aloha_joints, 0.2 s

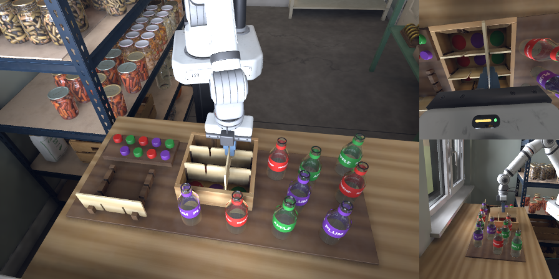R joints -5 37 103 2 45 16, 577 53 135, -8 2 -100, 22 98 0, 3. Torso joints 536. Camera 1067 11 702, -69 -1 -73, 4 100 -5
[-0.090, 0.637, 1.799, 0.041, 0.783, 0.281, 0.03, 0.536]

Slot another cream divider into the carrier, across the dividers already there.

[-0.094, 0.644, 1.813, 0.028, 0.746, 0.295, 0.00, 0.536]
